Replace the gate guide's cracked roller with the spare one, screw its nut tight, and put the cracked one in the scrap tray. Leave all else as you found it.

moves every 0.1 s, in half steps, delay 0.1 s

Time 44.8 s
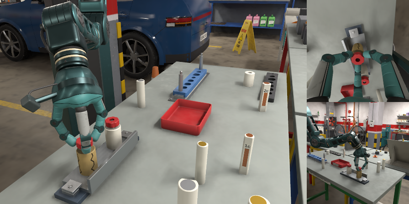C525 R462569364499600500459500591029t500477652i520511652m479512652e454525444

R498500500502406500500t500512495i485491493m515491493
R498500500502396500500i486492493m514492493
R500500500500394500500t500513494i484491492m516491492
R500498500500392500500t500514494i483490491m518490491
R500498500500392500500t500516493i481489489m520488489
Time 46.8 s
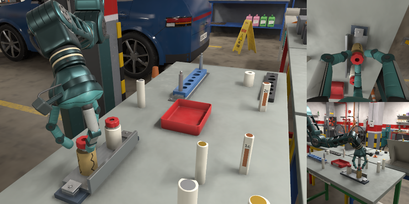C525 R462569363500600500447500585037t500474652i524514653m477514653e453524444

R502500500500528500500t500508497i491495496m510494496
R500502500500504500500t500515493i482490490m519489490
R498500500500466500500t500512495i487492494m514492493
R498500500500428502500t500514494i484491492m517490491
R498500500500406502500t500516493i482489490m520489489
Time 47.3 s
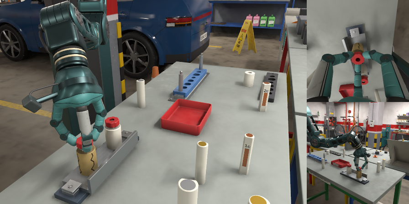C525 R462569364500600500448500586028t500478651i519511651m480511651e453524443

R498498500500396500500t500518492i479488489m522487488
R498498500500392498500t500520491i477487487m524486486
R498500500502390498500t500521490i476486486m525486485
R498500498502390500500t500520491i477487487m524486486
R500498498500396500500t500519491i478487488m523487487
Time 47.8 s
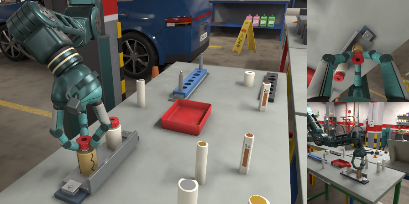C525 R462569364500600500400500509027t500479651i519511651m481511651e450515429

R500498500500418500500
R500498500502444500500t500518492i480488489m521488488
R500496500502472500500t500517492
R500494500t500514494i483490491m517490491
R500492500t500511496i488493494m513492494
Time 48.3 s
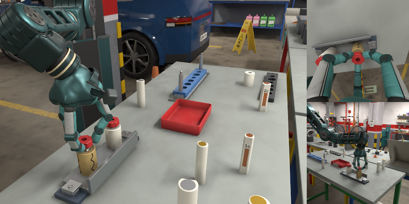C525 R462569364500600500410500457027t500478652i519511651m481511651e450509422

R500490500500502500500
Rm513493494
Rt500511495m512493494
Rt500510496i489493495m511493495
Ri490494495
R500498500500502500500t500509496m511494495
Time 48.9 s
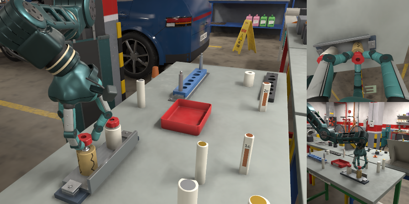C525 R462567364500600500410500457028t500478652i520511651m480511652e450509422

R500494500500504500500i490494496
R500490500500510500500m510494495
R500484502500518500500
R500478502500526500500
R500472500500534500500
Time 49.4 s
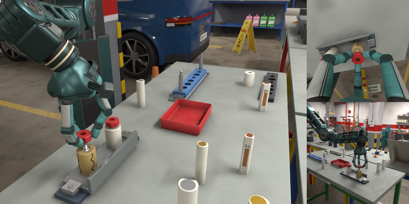C525 R462564364500600500405500469028t500478652i520511652m480511652e450511424

R498472500500538500500
R494478503500538500500
R491484504500538500500
R485492505500538500500
R483498505500538500500
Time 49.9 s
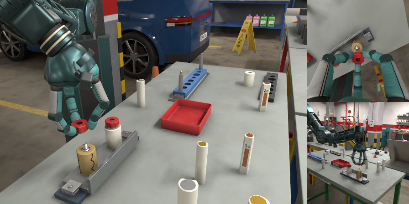C525 R460559364500600500400500504028t500478652i520511652m480511652e449515429

R481500508500538500500
R483500507500538500500
R483500507500538500500
R483500505498538500500
R481500506498538500500
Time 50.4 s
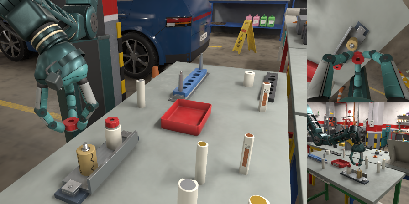C525 R455559366500600500407500538028t500478652i520511652m480511652e447520435

R481500506500538500500
R481500506500538500500
R483500507500538502500
R483500507500538502500
R483500507500538500500
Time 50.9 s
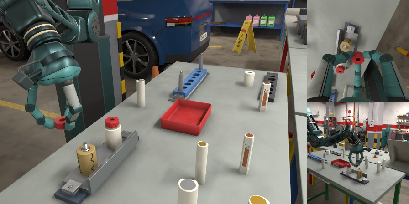C525 R450559368500600500426500567028t500478652i520511652m480511652e447523441

R481500506500538500500
R483500505500536500500
R483500507500536500500
R483502507500538500500
R481508508500538502500
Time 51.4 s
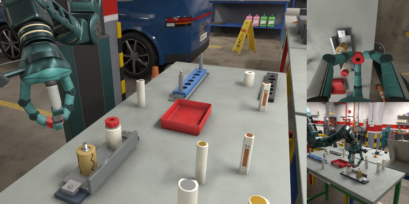C525 R446559369500600500453500588028t500478652i520511652m480511652e448525446

R483514507500538502500
R483528505498538500500
R483546505498536500500
R489572504500524500500
R494590503500512500500
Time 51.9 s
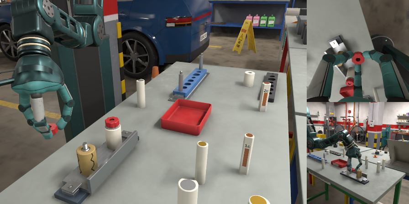C525 R441569371500600500483500599028t500478652i520511652m480511652e449528451

R498590502500504502500t500511495i488493494m512493495
R500580500t500512495i486492493m513492494
R500560500t500513494i484491492m515491493
R500542500m516491492
R500528500
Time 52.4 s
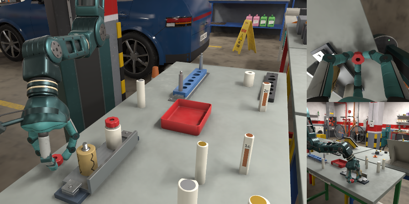C525 R441588371499600500485499599028t500478652i520511651m481511652e449528453

R500518500t500509496i490494495m510495496
R500510500
hold
Ri489493495m511494495
Rt500510496
Rt500508497i491495496m509495496
R500500500t500503499i497498499m503498499
R500498500t500499500i501500500m499500500
Rt500499500i501501500m499501500
R500496500t500498500i501501500m498501500
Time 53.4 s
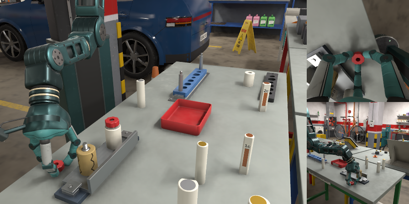C525 R441590371499600500485500599031t500477652i521512652m479512652e449528453

R500490500t500498500i502501500m498501500
R500478500
R500458500t500493500i506503500m494503500
R500438500
R500416500t500495500
